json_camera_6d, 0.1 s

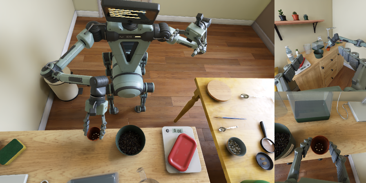R -198 191 664, -17 95 28, -97 -20 9, 59. L 207 -206 680, -61 68 -41, -79 -59 18, 116. Camera 762, 9 -53 -85
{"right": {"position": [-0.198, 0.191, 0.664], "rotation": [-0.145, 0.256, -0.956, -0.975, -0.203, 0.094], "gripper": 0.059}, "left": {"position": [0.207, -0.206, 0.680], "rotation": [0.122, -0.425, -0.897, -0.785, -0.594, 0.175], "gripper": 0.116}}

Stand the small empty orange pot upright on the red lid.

{"right": {"position": [-0.198, 0.189, 0.659], "rotation": [-0.146, 0.256, -0.956, -0.974, -0.204, 0.095], "gripper": 0.058}, "left": {"position": [0.207, -0.206, 0.680], "rotation": [0.122, -0.425, -0.897, -0.785, -0.594, 0.175], "gripper": 0.116}}
